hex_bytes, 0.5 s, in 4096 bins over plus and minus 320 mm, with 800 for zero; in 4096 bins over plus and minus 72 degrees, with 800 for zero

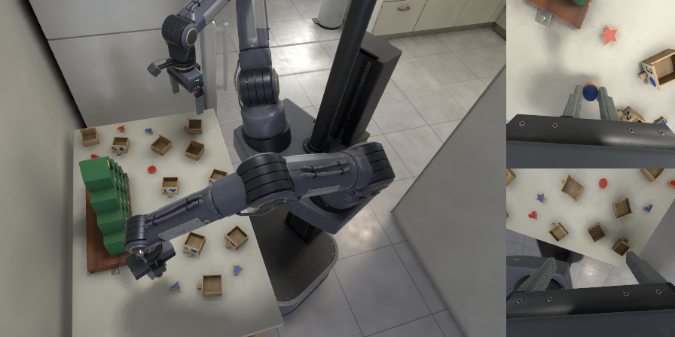R -151 717 793, 0 100 0, -68 0 74, 110. L -201 934 341, 0 100 0, 78 0 62, 24. Base. Camera 1012, 5 80 60, 100 -7 0

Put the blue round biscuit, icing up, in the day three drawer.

7FE8008008008008000008A4AE28258097FF502CA3800800800
